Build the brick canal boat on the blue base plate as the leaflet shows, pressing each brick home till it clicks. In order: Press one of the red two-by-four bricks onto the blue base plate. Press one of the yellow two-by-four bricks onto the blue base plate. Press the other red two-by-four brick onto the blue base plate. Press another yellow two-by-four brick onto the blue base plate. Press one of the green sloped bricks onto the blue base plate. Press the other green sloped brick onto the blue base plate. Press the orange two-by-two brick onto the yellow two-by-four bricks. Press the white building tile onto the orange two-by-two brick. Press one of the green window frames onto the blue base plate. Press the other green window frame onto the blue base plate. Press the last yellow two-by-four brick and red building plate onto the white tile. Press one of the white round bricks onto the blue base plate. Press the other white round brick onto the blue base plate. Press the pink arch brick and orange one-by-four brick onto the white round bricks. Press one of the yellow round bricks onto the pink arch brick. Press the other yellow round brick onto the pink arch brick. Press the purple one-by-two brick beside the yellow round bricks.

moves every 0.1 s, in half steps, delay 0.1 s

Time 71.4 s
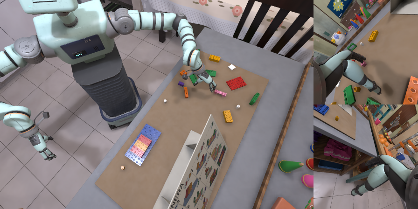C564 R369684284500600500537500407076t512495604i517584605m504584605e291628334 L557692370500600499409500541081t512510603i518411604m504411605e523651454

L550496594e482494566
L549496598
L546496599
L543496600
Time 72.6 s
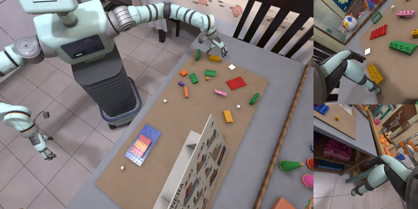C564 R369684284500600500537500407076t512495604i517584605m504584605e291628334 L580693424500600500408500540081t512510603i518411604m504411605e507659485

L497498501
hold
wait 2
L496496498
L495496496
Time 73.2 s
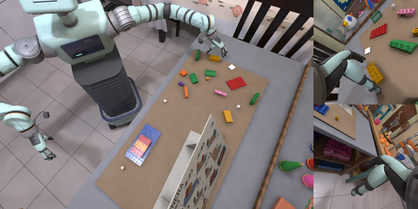C564 R369684284500600500537500407076t512495604i517584605m504584605e291628334 L580693423500600500408500540081t512510603i518411604m504411605e507659485

hold
hold
L503510503i500501500m500501500
L507524503t500496501i500505501m500505500
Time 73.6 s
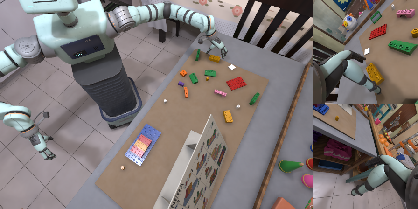C564 R369684284500600500537500407076t512495604i517584605m504584605e291628334 L580694423500600500408500540081t512510603i518412605m504411605e507660485

L504526502500498500500i500505501
L499524502t500495501i500507500m500505500
L499514502t500494500m500505500
Lt500495500i500505500m500505500
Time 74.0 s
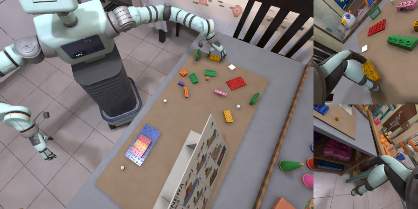C564 R369684284500600500537500407076t512495604i517584605m504584605e291628334 L581700423500600500408500539073t512504605i518420605m504417605e506662484

L497496501t500496500i500506500m500505500
Lt500495500i500506500m500505500
Lt500495500i500505500m500505500
Lt500495500i500506500m500505500
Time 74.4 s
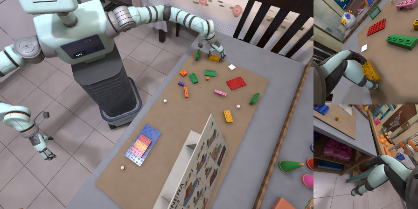C564 R369684284500600500537500407076t512495604i517584605m503584605e291628334 L581700423500600500408500539062t512499604i518425605m504423605e506662484

Lt500501500i500501500m500505500
Lm500501500
L499492502t501481500i500511500m500504500
L499486502t503462495i499522498m500509499
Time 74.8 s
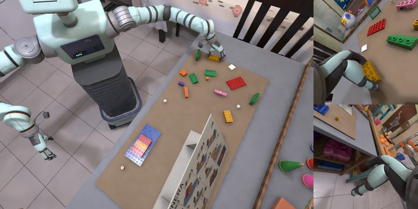C564 R369684284500600500537500407076t512495604i517584605m504584605e291628334 L581699423500600500408500539060t512499604i518427605m504426605e506662484

L497478501t504450487i499531494m500515497
L497472501t504453487m500516497
L497466501t504453487i500532493m500517497
L497462501
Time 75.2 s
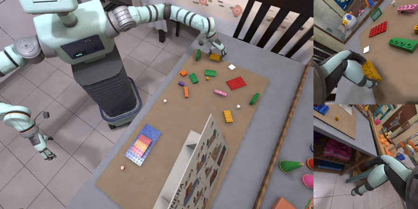C564 R369684284500600500537500407076t512495604i517584605m504584605e291628334 L581694423500600500408500539057t513496605i518427605m504426605e507659484

L497472501
hold
hold
hold
Lt505454487
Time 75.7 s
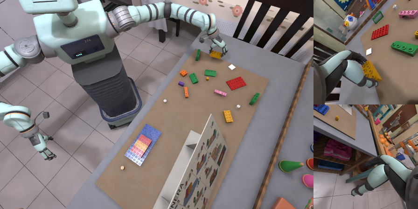C564 R369684284500600500537500407076t512495604i517584605m504584605e291628334 L581691423500600500408500539057t513496605i519427605m504426605e508658485

hold
hold
Lt503454487
Lt503454486
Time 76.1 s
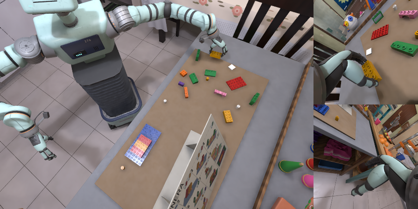C564 R369684284500600500537500407076t512495604i517584605m503584605e291628334 L581691423500600500408500539057t513496605i519427605m504426605e508658485

Lt502453486
hold
hold
hold
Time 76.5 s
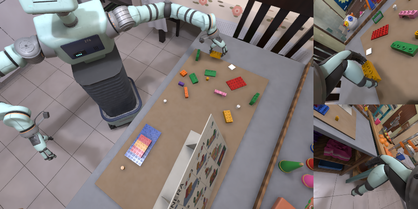C564 R369684284500600500537500407076t512495604i517584605m504584605e291628334 L581691423500600500408500539057t511496605i519427605m504426605e508658485

L488492477500502500500
L475486452
L460484432500502500500
L448486418
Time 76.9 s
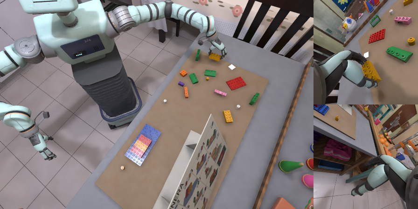C564 R369684284500600500537500407076t512495604i517584605m504584605e291628334 L576689414500600501408500540057t511496605i519427605m504426605e510655482

L442486413500502500500
L439488416499504502500
L435490419
L432492420
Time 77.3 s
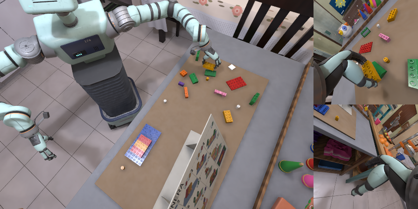C564 R369684284500600500537500407076t512495604i517584605m503584605e291628334 L565688397500600501409499542057t511496605i519427605m504426605e514651477

L432494420500502500500e529466445
L432494420500504500500e527458438
L430494421497504501500e528442431
L429494423e524448425
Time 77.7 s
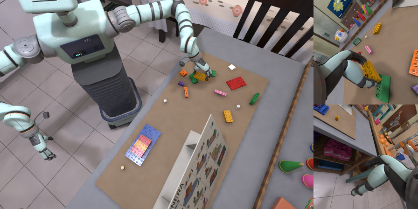C564 R369684284500600500537500407076t512495604i517584605m504584605e291628334 L548687377500600501410500543057t511496605i519427605m504426605e522638462

L432496426499502502500
L434492427e518544420
L430492426499504502500
L426496424
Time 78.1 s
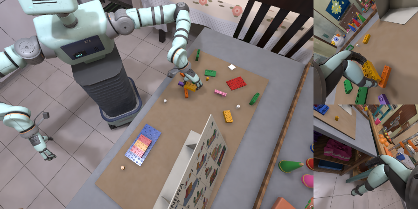C564 R369684284500600500537500407076t512495604i517584605m503584605e291628334 L533687360500600501410499544057t511496605i519427605m504426605e525643445

L426496424
L425494421498504499500
L425494423
L427494427500502500500
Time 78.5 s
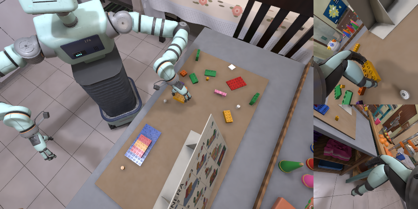C564 R369684284500600500537500407076t512495604i517584605m504584605e291628334 L517687343500600501411500546057t511496605i519427605m504426605e523653423

L427494427500502500500
L427494427499504502500
L429494427e456520406
L429494427
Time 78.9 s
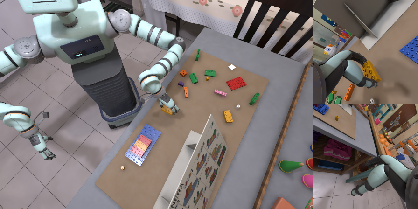C564 R368684284500600500537500407076t512495604i517584605m504584605e291628334 L501686326500600502412499548057t511496605i519427605m504426605e516657402

L428494425498502499500
L430494426
L432496426498504499500
L437502429
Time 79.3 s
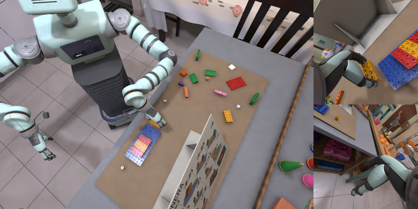C564 R368684284500600500537500407076t512495604i517584605m504584605e291628334 L485686309501600502413499549057t511496605i519427605m504426605e503657383

L458516451
L479528478
L493520495
hold
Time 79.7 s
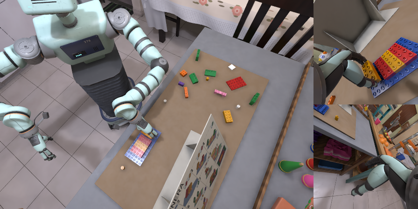C564 R368684284500600500537500407076t512495604i517584605m504584605e291628334 L479691301501600502413500550057t511496605i519427605m504426605e495659377

hold
hold
hold
hold
L502498505
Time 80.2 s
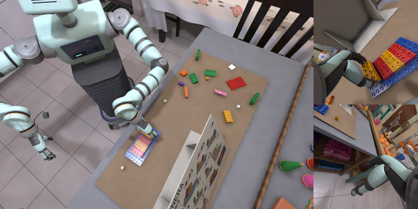C564 R368684284500600500537500407076t512495604i517584605m504584605e291628334 L479691301501600501413500550057t511496605i519427605m504426605e496659377

L504498506
hold
hold
hold
L501504503499500502500
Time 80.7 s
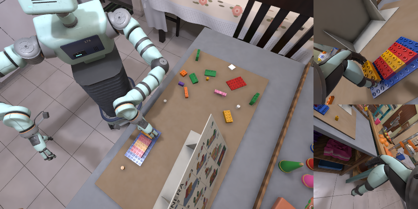C564 R368684284500600500537500407076t512495604i517584605m504584605e291628334 L479691302501600501413500550057t511496605i519427605m504426605e496659378

L499512502
L498514499497498501500
L498512499
L499510502500500500500
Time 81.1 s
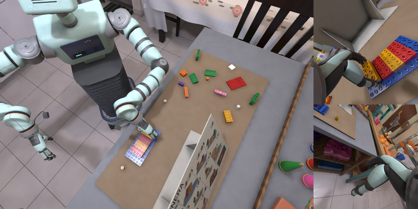C564 R368684284500600500537500407076t512495604i517584605m504584605e291628334 L479694301500600500413500549057t511496605i519427605m504426605e495661378

L499510502
L501510503
L501508503
hold
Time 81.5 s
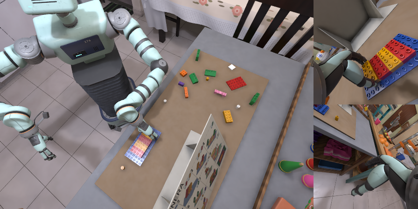C564 R368684284500600500537500407076t512495604i517584605m504584605e291628334 L479697301500600501413500550057t511496605i519427605m504426605e495662378

hold
L501504503
L501510503
L500514504
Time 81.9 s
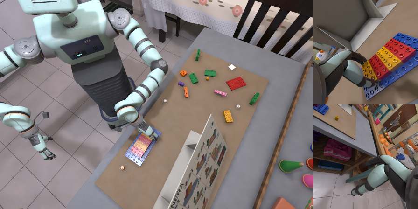C564 R368684284500600500537500407076t512495604i517584605m504584605e291628334 L479697301500600500413500550057t511496605i519427605m504426605e495662378

L501520503
L501524503
L501526503
hold
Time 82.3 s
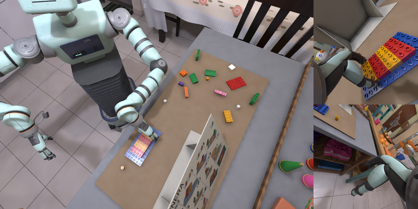C564 R368684285500600500537500407076t512495604i517584605m504584605e291628334 L479698301500600500413500549057t511496605i519427605m504426605e495663378

hold
hold
L500514504t504475497i499516498m500509499
L500506504t500499500i500500501m500500501
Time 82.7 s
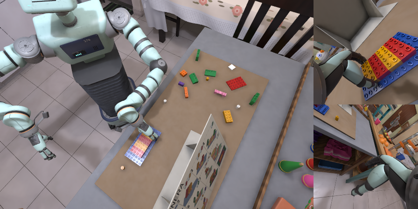C564 R368684285500600500537500407076t512495604i517584605m503584605e291628334 L479698301500600500413500549057t510496604i519427605m504426605e494663378

L500502504500500500500t500501500i500499500m500499500
L500498504t500501500i500499500m500498500
L500492504t500501500i500498500m500498500
Lt500501500i500497500m500497500
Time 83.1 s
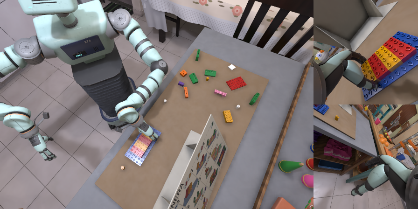C564 R368684284500600500537500407076t512495604i517584605m504584605e291628334 L479698301500600500413500549063t510500604i519425605m504424605e495663378

L500488504t501507499i500492500m500492500
L501482503t502508500i499491500m500490500
L501472503t502505500i499494500m499493500
L499466502i499499500m499499500
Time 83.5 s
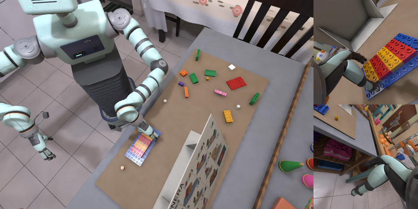C564 R368684284500600500537500407076t512495604i517584605m504584605e291628334 L479696301500600500413500549079t512507604i518416605m504415605e495662378

L498476504t501498500i500501500
L500490504m500502500
hold
hold
L519496521t500502500i500498500m500498500
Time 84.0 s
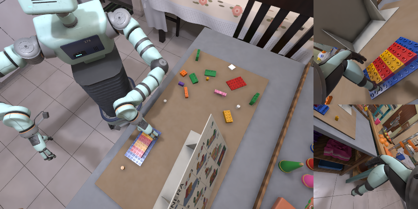C564 R368684284500600500537500407076t512495604i517584605m504584605e291628334 L479692301500600500413500549076t513505604i518416605m503416605e495660378

L541494546t500505499i500494499m500494500
L559494565t500505499
L572494575
L578496580m500499500
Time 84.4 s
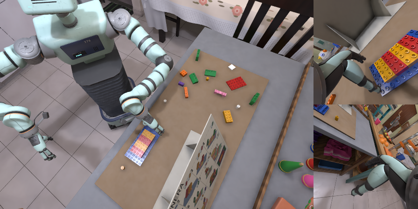C564 R368684284500600500537500407076t512495604i517584605m503584605e291628334 L489692311500600500413500549081t513510603i518411604m503411605e507661390

L578496580
L577496579500498500500
L577496579500494500500
L577496579502492501500
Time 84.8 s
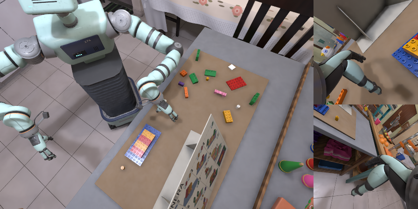C564 R368684284500600500537500407076t512495604i517584605m504584605e291628334 L506691328500600499413501549081t513511603i518411604m503410605e519658410

L577496579502492501500
L577496579500492500500
L577496579501492498500
L575496579503490499500
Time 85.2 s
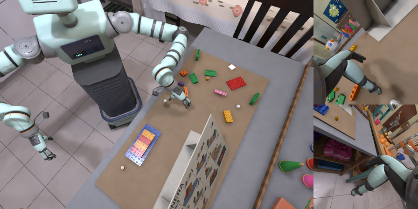C564 R369684284500600500537500407076t512495604i517584605m504584605e291628334 L523691346500600499410500543081t513511603i518411604m503410605e525651431

L575494579502490501500
L575494579500490500500e499446578
L574494580500490500500
L573494582500490500500
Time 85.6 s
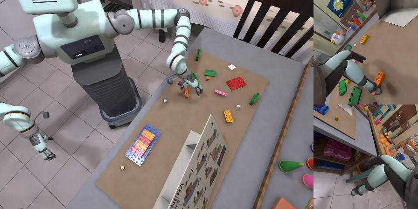C564 R369684284500600500537500407076t512495604i517584605m504584605e291628334 L540691363499600499407500537081t513511603i518411604m503410605e525637449

L575494583501490498500
L571494582503490499500
L568494580502490501500e454360471
L567492582500490500500
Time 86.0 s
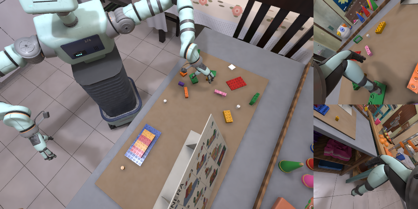C564 R369684285500600500537500407076t512495604i517584605m504584605e291628334 L557690381500600501405499530081t513511603i518411604m503410605e517607450

L566494579498490499500
L547510562500492500500
L527522538500494500500
L512516518
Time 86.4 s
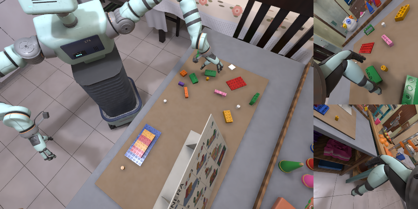C564 R368684284500600500537500407076t512495604i517584605m504584605e291628334 L569692395499600500403499524081t513511603i518411604m503410605e514602450

hold
hold
L496496500
hold
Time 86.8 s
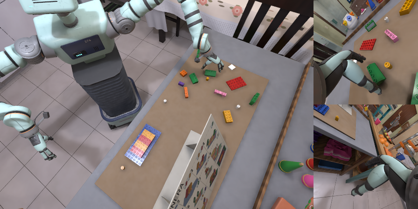C564 R369684284500600500537500407076t512495604i517584605m504584605e291628334 L570693396500600500403500523081t513511603i518411604m503410605e514602450

hold
hold
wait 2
L501510503501500498500t500490502i500505501m500505500
L504522502i500505501
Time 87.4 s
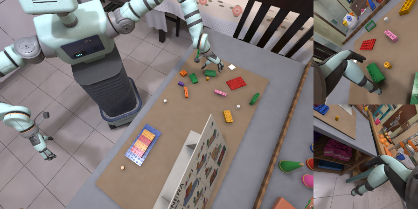C564 R369684284500600500537500407076t512495604i517584605m504584605e291628334 L570695396500600500403500523081t513509603i518413605m503411605e515604450

L502526501500498500500t500491501i500504500
L499524502t500495500i500500499m500505500
Lt500497500i500498499
L497500501t500496500m500505500
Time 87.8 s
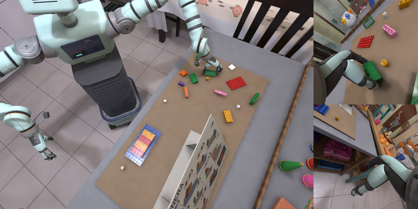C564 R369684284500600500537500407076t512495604i517584605m503584605e291628334 L571700396500600501402500522068t513499605i518421607m503418605e517609452

Lt500495500i500497498m500505500
Li500497498m500505500
Lt500496500i500492498m500505500
Lt499500500m500500499
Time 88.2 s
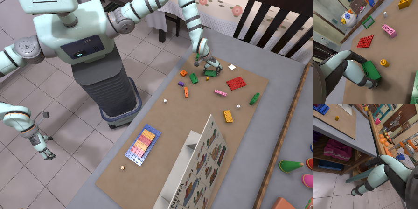C564 R369684284500600500537500407076t512495604i517584605m504584605e291628334 L570700396500600501402500522062t513496605i517420607m503422605e518610452

L498492504t500483499i500505501m500505500
L498488504t502466494i500521503m500512499
L497480501t504455487i499531501m500518498
L497472501m501520497
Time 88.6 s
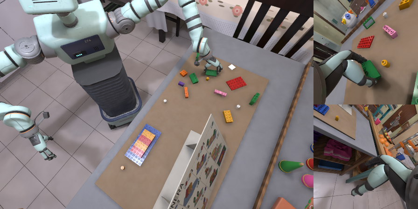C564 R369684284500600500537500407076t512495604i517584605m504584605e291628334 L571698396500600500402500522057t513491605i518421607m503421605e517607451

L498464504t503457485i499529498m501523496
L497460503
L497472501
hold
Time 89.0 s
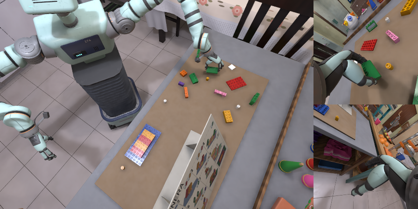C564 R369684284500600500537500407076t512495604i517584605m504584605e291628334 L570691396500600500402500522057t513492605i517422607m503422605e514601450

hold
hold
hold
hold
L495496502
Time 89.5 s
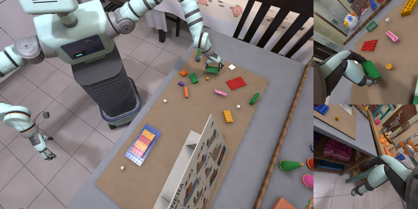C564 R369684284500600500537500407076t512495604i517584605m504584605e291628334 L570691396500600500402500522057t513492605i517422607m503422605e514601450

hold
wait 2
Lt504456484i499527498
Lt503456484
Lt502456484
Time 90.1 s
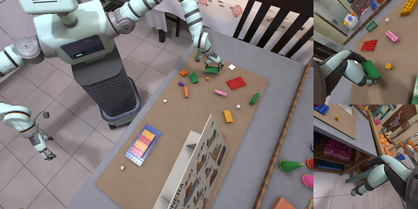C564 R369684284500600500537500407076t512495604i517584605m504584605e291628334 L570691396500600501402500522057t513491605i517422607m503422605e514601450

Lt501455484i500527499
Lt500455484
hold
hold
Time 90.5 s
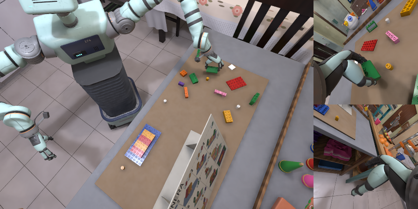C564 R369684284500600500537500407076t512495604i517584605m504584605e291628334 L570691396500600501402500522057t510491604i518422607m503422605e514601450

hold
hold
L488492477500502500500
L474488449500504500500
